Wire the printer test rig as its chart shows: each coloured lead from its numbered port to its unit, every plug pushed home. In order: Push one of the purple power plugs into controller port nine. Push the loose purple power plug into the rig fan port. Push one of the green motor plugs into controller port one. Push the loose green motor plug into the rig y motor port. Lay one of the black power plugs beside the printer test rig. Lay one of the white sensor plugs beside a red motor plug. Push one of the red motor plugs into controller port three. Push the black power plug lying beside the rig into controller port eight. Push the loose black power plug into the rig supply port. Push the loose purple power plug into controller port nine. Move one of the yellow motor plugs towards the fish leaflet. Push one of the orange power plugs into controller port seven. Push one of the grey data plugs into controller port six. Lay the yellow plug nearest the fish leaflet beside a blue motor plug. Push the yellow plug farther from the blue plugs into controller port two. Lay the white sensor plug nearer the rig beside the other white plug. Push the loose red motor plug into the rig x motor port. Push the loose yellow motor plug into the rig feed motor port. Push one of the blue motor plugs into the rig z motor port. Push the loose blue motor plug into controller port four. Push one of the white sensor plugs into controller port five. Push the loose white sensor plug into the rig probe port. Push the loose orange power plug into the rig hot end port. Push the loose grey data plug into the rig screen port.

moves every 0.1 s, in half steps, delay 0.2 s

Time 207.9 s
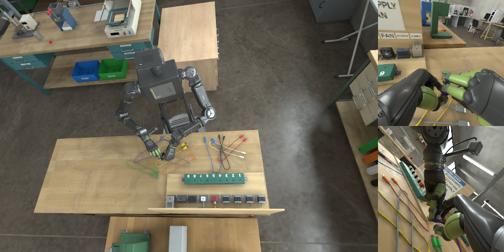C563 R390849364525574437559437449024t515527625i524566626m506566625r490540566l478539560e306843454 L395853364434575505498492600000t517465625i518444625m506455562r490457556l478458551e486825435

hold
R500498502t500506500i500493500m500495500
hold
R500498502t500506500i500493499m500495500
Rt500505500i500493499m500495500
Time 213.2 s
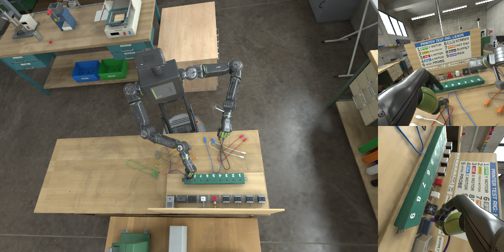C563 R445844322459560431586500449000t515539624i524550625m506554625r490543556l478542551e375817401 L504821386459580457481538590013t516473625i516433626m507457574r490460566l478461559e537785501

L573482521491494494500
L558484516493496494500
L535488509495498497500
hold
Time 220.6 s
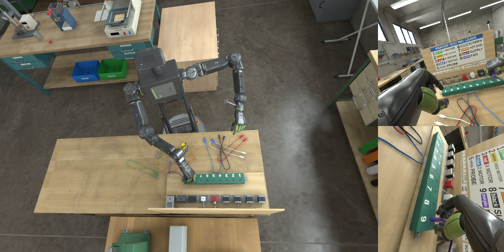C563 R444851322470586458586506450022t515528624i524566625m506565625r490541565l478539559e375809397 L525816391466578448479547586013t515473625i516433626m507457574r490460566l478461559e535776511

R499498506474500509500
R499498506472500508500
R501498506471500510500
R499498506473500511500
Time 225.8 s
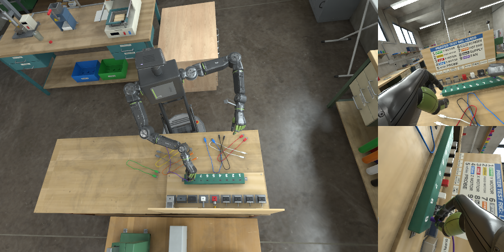C563 R444853322460558430586498449002t516537624i523551625m507557626r490541562l478540555e373816400 L525816391466578448479547586013t515473625i516433626m507457574r490460566l478461559e535777511

Rt500492500i501518499m500507499
Rt500498500i499508500m500502500r500500502l500500502
Ri499500500r500500502
Ri499497501m500499500
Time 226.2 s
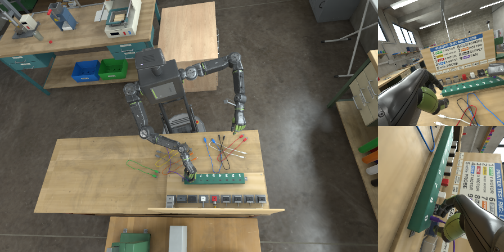C563 R444853322459558430586498449028t515526624i524570624m507567625r490541564l478540557e373816400 L525816391466578448479547586013t515473625i516433626m507457574r490460566l478461559e535777511

Rr500499502l501499502
hold
R498496502507500495500i500499500l500499501
R496492499519502488500
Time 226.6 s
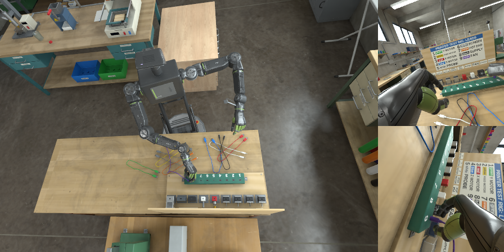C563 R444853322460558430586498449025t515527624i523567625m507567625r491540566l479539559e373816400 L525816391466578448479547586013t516473625i516433626m507457574r490460566l478461559e535777511

R495490497526504481500
R493490494529504479500
R493490494531502480500
R493488494531502480500
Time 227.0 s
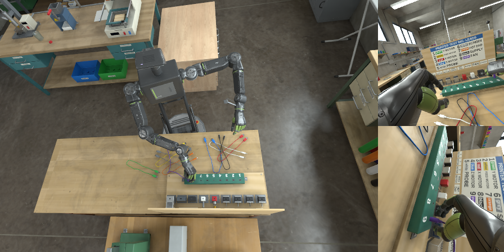C563 R444852322466574442585497447025t515527624i523566625m507567625r491540566l478539560e372814398 L525816391466578448479547586013t515473625i516433626m507457574r490460566l478461559e535777511

R493490496529504479500l501500500
R493492496529504479500
R493490494531502480500
R493490494531502480500
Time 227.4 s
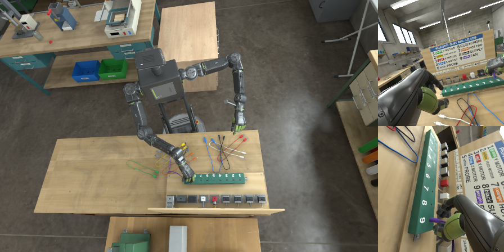C563 R443851321477589461583497445025t515527624i523566625m507567625r491540566l479539560e371811397 L525816391466578448479547586013t516473625i516433626m507457574r490460566l478461559e535777511

R493492496529504479500
R493492496529504479500
R493492494531504480500
R493494494531502480500
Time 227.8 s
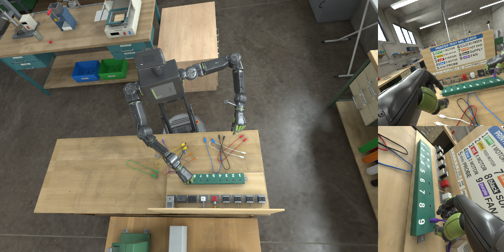C563 R443851321489597480582497442025t515527624i523566625m507567625r491540566l479539560e372808396 L525816391466578448479547586013t515473625i516433626m507457574r490460566l478461559e535777511

R495494497522502484500
R496496501510502492500
hold
hold
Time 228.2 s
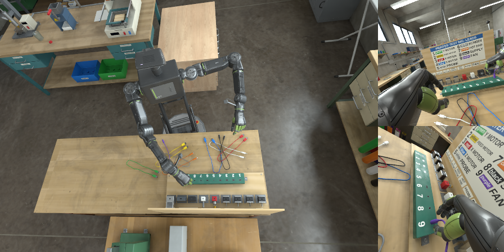C563 R443850320502600499580498441025t515527624i523566625m507567625r491540566l479539560e377802395 L525816391466578448479547586013t515473625i516433626m507457574r490460566l478461559e535776511

hold
Rt500504500i500496500m500495500e500490498
R497496504
Ri500496500m500495500
Rt500503500i500495500m500495500
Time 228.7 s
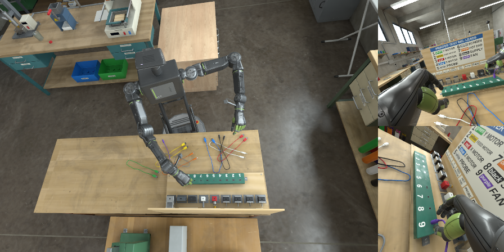C563 R443850320501600499580498440021t515528624i523565625m507564625r491540566l479539560e376801394 L525816391466578448479547586013t516473625i516433626m507457574r490460566l478461559e535776511

R497498505t500503500m500495500e501494496
Rt500503500i500495500m500495500e497492495
Rt499503500i500495500m500495500
Rt499504500i500495500m500495500
